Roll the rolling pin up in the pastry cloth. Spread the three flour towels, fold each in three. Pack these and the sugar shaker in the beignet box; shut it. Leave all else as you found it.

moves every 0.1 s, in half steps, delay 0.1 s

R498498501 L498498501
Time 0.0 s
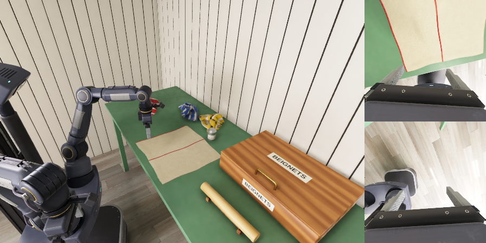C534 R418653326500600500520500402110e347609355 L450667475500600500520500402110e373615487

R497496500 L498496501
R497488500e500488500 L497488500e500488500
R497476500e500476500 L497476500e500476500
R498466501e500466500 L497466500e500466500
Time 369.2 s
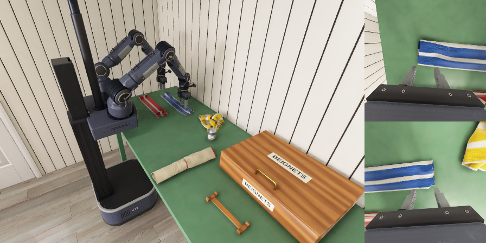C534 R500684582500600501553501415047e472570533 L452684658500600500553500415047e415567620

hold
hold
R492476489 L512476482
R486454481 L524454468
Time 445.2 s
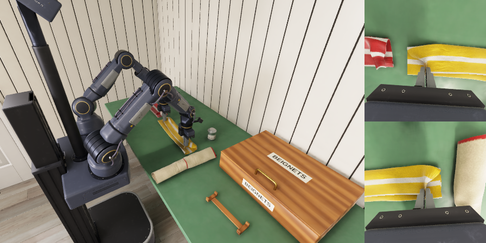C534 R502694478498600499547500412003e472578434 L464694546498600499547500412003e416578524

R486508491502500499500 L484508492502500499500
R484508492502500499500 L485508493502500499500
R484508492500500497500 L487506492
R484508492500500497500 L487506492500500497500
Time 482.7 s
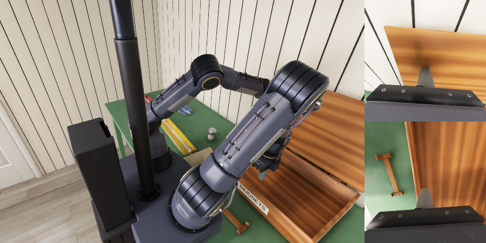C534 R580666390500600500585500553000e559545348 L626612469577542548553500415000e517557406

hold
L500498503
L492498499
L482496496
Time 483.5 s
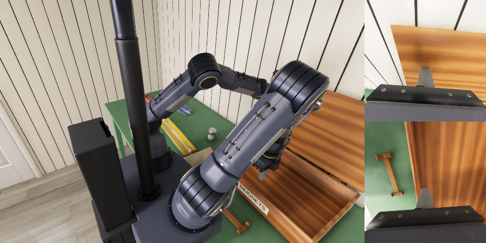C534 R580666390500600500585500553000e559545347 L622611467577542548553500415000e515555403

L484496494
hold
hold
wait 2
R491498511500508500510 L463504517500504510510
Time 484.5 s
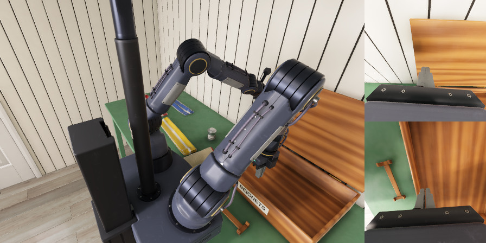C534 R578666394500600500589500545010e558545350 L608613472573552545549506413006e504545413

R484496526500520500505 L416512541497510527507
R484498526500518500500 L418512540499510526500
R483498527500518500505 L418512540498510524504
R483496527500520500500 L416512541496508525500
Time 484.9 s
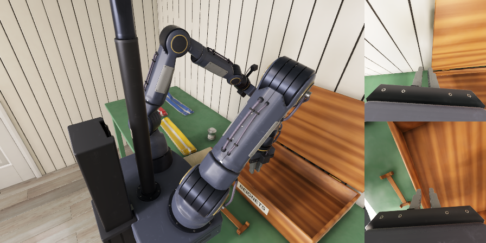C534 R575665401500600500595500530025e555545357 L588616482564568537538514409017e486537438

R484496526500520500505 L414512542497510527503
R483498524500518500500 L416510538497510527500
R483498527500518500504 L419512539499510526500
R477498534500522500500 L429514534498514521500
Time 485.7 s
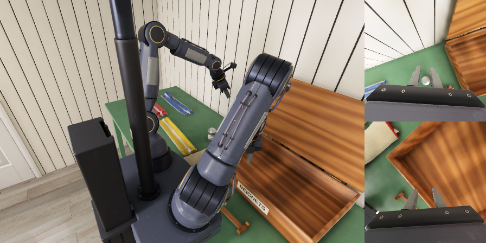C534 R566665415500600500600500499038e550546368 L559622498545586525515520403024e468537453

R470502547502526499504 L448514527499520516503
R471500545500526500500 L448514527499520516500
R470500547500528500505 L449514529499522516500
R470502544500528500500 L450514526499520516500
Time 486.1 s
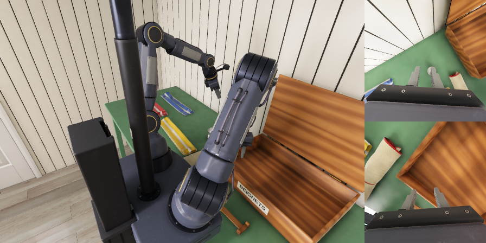C534 R560666425500600500598500479046e545548376 L548626504538591518498520402027e465538457

R470502544500528500504 L448514527497520517504
R470500544500526500500 L450514526498520514500
R470500544501526502504 L450516526498520514500
R472500543503526500500 L450514526499520516500
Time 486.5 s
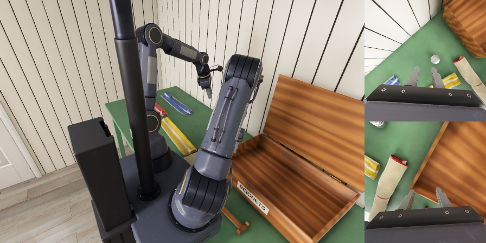C534 R554666436500600499591500458055e539550384 L537629511530595511481517403031e464540460

R473500544502526499504 L450514526499520516504
R470500544500526500500 L450512526499520516500
R470502544500528500504 L448512527499520516500
R470502544500528500500 L448514527499520516500
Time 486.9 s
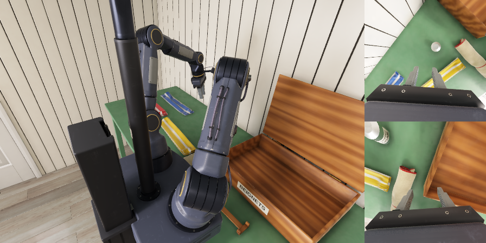C534 R548666446500600500581500441063e533554391 L526633517520598505464513407035e464542464

R470500544500526500504 L448514527499520516503
R471500545502526499500e465522530 L447512529499520516500
R470500544503526500504e465524530 L449512529499520516500
R470500544501528502500e471526528 L449512529499520516500
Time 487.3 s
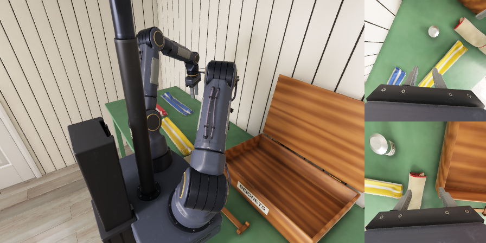C534 R541667456500600500567500426071e526558398 L515636524510600502449506414038e465544467

R473500542500526500500 L452512525498518514500
R483500524500516500500 L469506515499512508500
L490500503500504503503
hold
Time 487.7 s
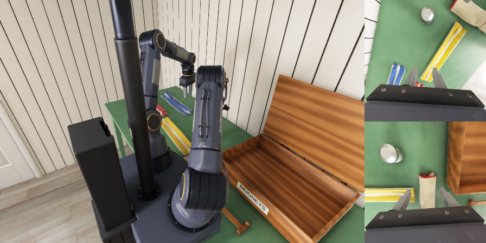C534 R536667465500600499553500415075e521563403 L506639530500600500438500421038e466547471

hold
hold
hold
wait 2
R501500494 L503498493
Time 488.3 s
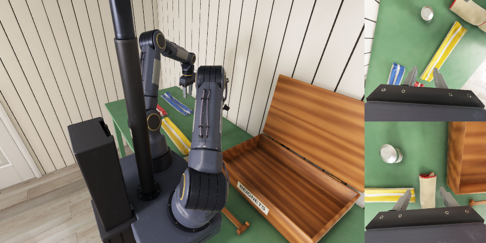C534 R536667465500600500553500415075e521563403 L506639530500600500438500421041e466547471

hold
hold
R500498497
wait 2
B495500500
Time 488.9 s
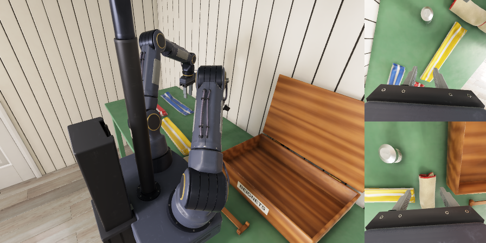C534 R536667464500600500553500415075e521563402 L506639530500600500438500421041e466546471

B482500500
B467499500
B454498500
B446498500
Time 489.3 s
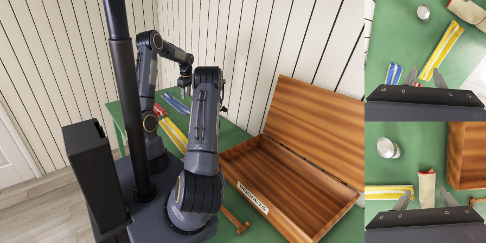C534 R531668461499600500553500415075e515562398 L501639526500600499438499421041e460546466

B442499500
L502498499 B446499501
B454499501
B465499500
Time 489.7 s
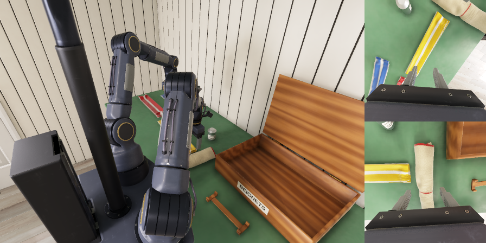C534 R508667446500600500553500415075e491563383 L477638511500600500439500421041e436547451

B480499500
hold
hold
hold
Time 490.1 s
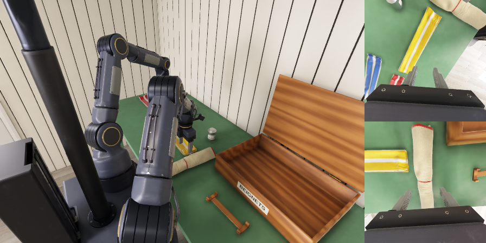C534 R502667441500600500553500415075e487563380 L472638506500600500438500421041e432547448

hold
hold
hold
hold
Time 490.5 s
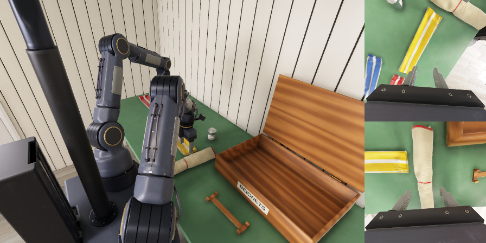C534 R502667442500600500553500415075e487563380 L472638507500600500438500421041e432546448

hold
R498522497500500500503
R496546495500500500507
R496558495
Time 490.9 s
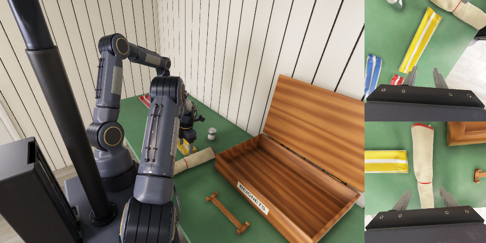C534 R502671441500600500553500415075e487563380 L472638507500600500438500421041e432546448

R496556495500500500510
R495554496
R495554496
R498544497
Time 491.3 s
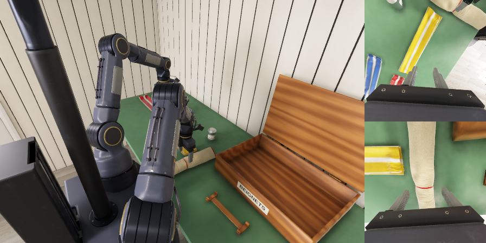C534 R501684441500600499553499415085e488570385 L472638507500600500438500421041e432546448

R498536497
R499532498
R500532497
R500532497
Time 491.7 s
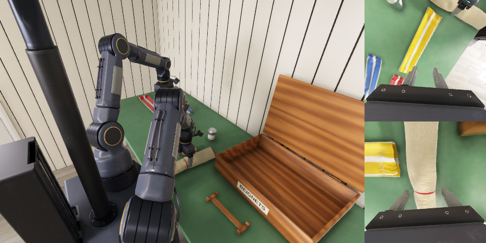C534 R501692441500600499553500415085e488576388 L472638507500600500438500421041e432546448

R498530497
R499516498
R499504498
hold
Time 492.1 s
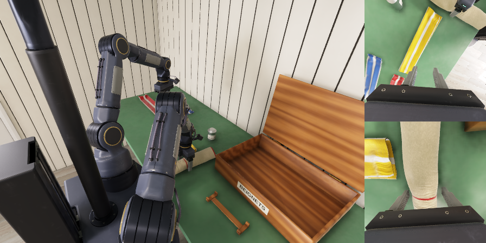C534 R501697441500600499553500415085e489580390 L472638507500600500438500421041e432546448

R500498497502500499492
hold
hold
hold
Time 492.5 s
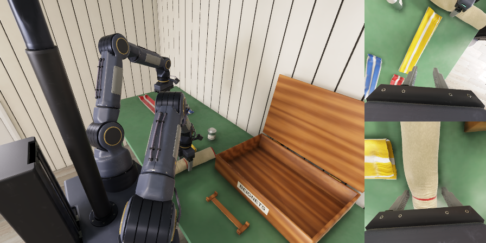C534 R501697441500600500553500415085e488580390 L472638507500600500438500421041e432546448

hold
R499498498500500500492
hold
R498498497500500500492
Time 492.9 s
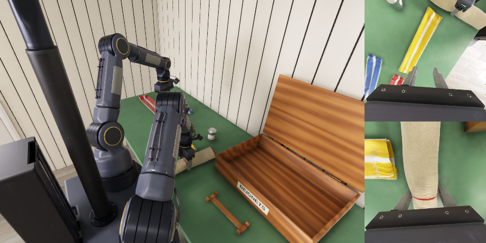C534 R501697441500600500553500415069e488580390 L472638507500600500438500421041e432546448

hold
R500498497500500500492
hold
R500500497500500500492
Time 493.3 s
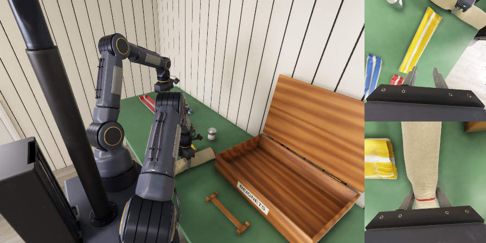C534 R501697441500600500553500415053e488580390 L472638507500600500438500421041e432546448

hold
R499500498501500502492
hold
R500500497500500500500
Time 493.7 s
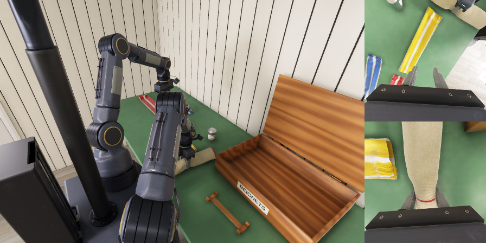C534 R501697441499600500553500415046e489580390 L472638507500600500438500421041e432546448

hold
hold
R500488497
R500478497
R500470500
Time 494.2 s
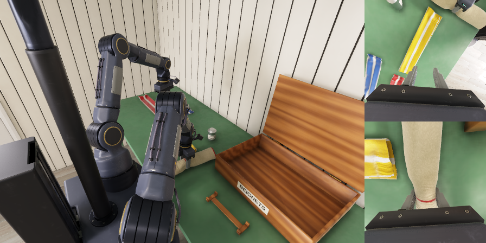C534 R501696441500600500553500415046e489578389 L472639507500600500438500421041e432546448

R500470500
R500468497
R502466499
R506462501
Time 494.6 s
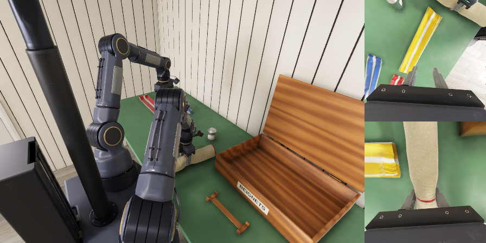C534 R501690441500600500553500415046e489574387 L472638507500600500438500421041e432546448

R511454502
R514450502
R514450502
R511452502
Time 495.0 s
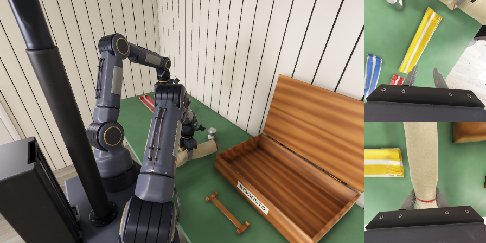C534 R503682442500600500553500415046e489571385 L472638507500600500438500421041e432546448

R512450503
R514452502
R513454501
R507470500
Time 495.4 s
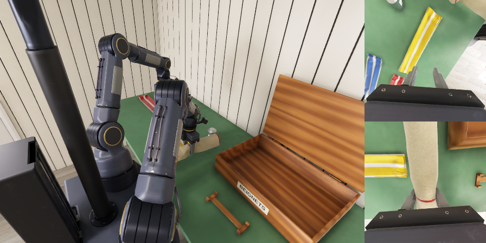C534 R506672443500600500553500415046e490566382 L472638507500600500438500421041e432546448

R502488499
hold
hold
hold
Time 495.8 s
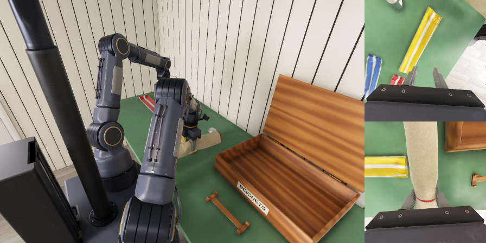C534 R507669443500600500553500415046e491565381 L472638507500600500438500421041e432546448

hold
hold
hold
hold
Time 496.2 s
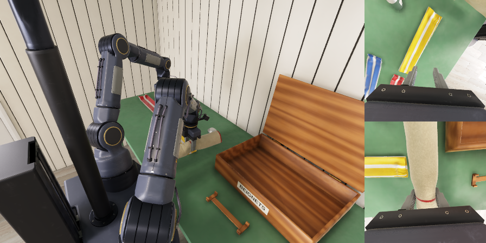C534 R507669443500600500553500415046e491565381 L472638507500600500438500421041e432546448

hold
hold
hold
hold
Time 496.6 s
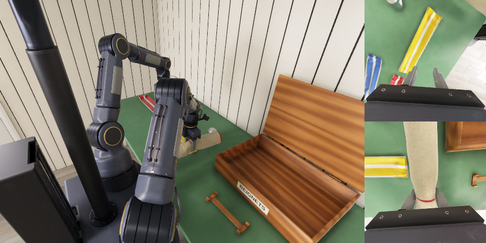C534 R507669443500600500553500415046e491565381 L472638507500600500438500421041e432546448

hold
hold
hold
hold
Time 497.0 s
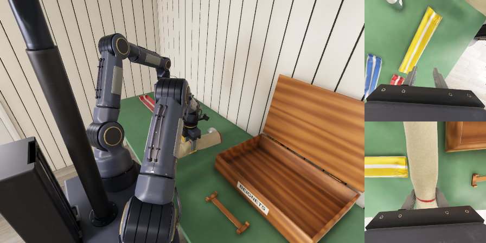C534 R507669443500600500553500415046e491565381 L472638507500600500438500421041e432546448

hold
hold
hold
hold
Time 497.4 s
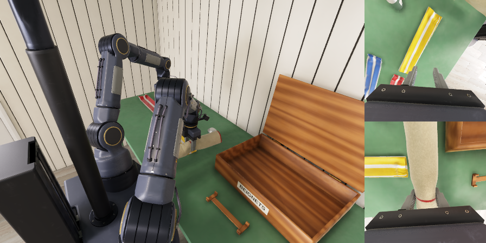C534 R507669443500600500553500415046e491565381 L472638507500600500438500421041e432546448

hold
hold
hold
hold
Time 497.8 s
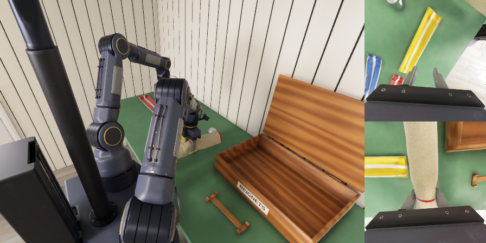C534 R507669443500600500553500415046e491565381 L472638507500600500438500421041e432546448

R520480493502488499500
R542464490502478499500
R553458489500474500500
R552458490500472500500
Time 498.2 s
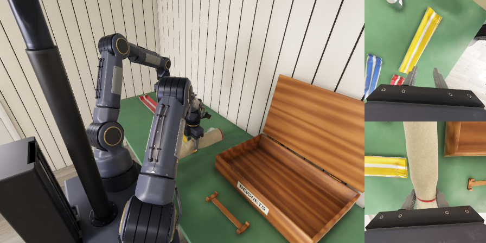C534 R512665442500600500560500420046e494563379 L472638507500600500438500421041e432546448

R551456488500472500500
R549462487500472500500
R552474477502470499500
R554488466502472499500
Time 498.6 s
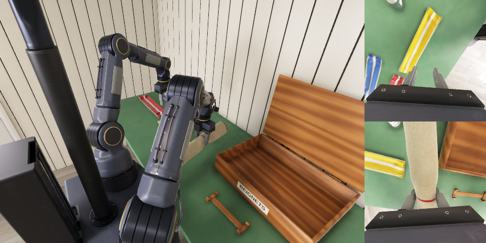C534 R523657440500600500575500434046e501561375 L472638507500600500438500421041e432546448

R560494459502472499500
R558496461500472500500
R560496459500470500500
R557496459500470500500
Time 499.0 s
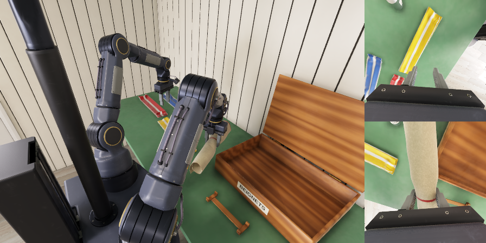C534 R535656433500600500588500452046e509559369 L472638507500600500438500421041e432546448

R556494462500472500500
R558494461500470500500
R558494461502470499500
R558494461502472499500
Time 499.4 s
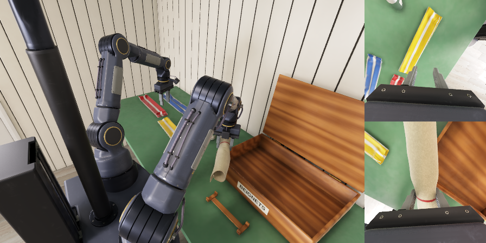C534 R548656425499600500596500473046e518559363 L472638507500600500438500421041e432546448

R555496460500472500500
R555494460500472500500
R558494461502472499500
R558496461502472499500
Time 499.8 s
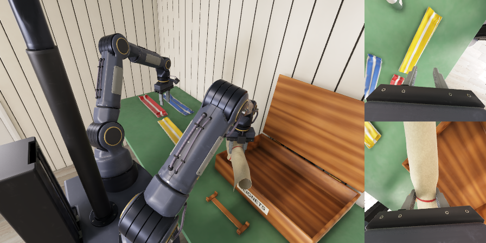C534 R561655417500600500600500494046e525560357 L472638507500600500438500421041e432546448

R558500461500472500500
R557502463500474500500
R557504466500474500500
R559504465502474499500
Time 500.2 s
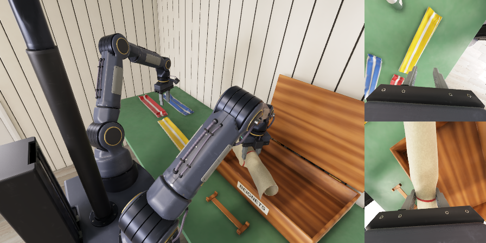C534 R573656409500600500599500515046e532562352 L472638507500600500438500421041e432546448

R557504463502474499500
R557504463500474500500
R559504465500474500500
R557504466502474499500
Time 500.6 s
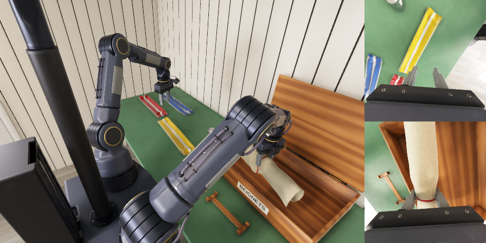C534 R588657401499600500593501536046e540568347 L472638507500600500438500421041e432546448

R557502463502474499500
R554504466500476500500
R534516478500486500500
R513526493
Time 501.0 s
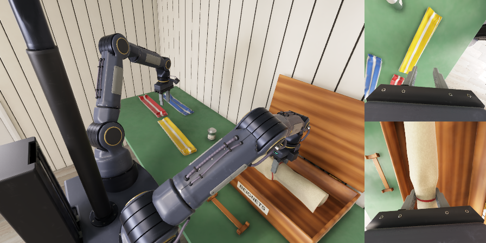C534 R600659394499600500585501552046e546574344 L472638507500600500438500421041e432546448

R503530500
R502532499
R503530498
R503528498
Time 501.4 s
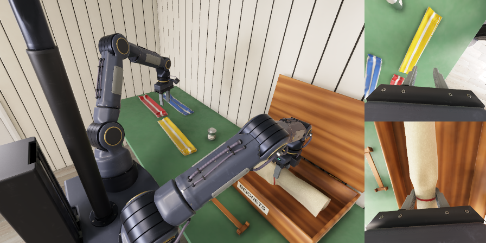C534 R601667394500600500585500553046e547578345 L472638507500600500438500421041e432546448

R502516499
hold
hold
hold
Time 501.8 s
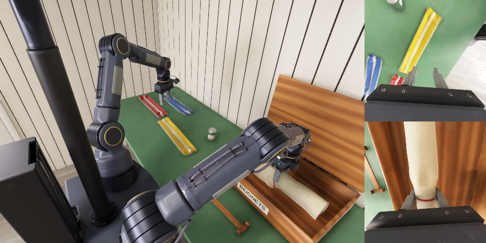C534 R602670394500600500585500553046e548580346 L472638507500600500438500421041e432546448

hold
hold
R497496500
hold
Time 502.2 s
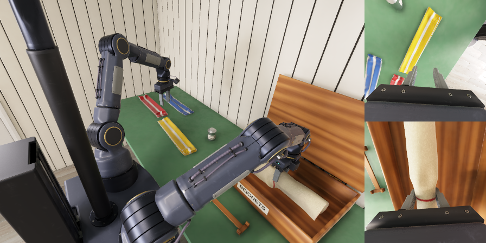C534 R602670394500600500585500553046e548580346 L472638507500600500438500421041e432546448

hold
hold
hold
hold
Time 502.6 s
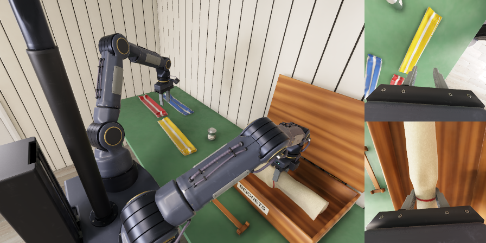C534 R602670394500600500585500553046e548580346 L472638507500600500438500421041e432546448

R499498498
R499512498
R499526498
R499534498
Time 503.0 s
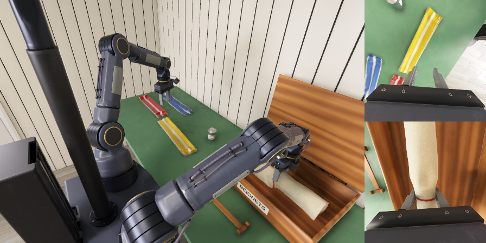C534 R602671394500600500585500553046e548580346 L472638507500600500438500421041e432546448

R502532499
R500532497
R500532497
R500532500
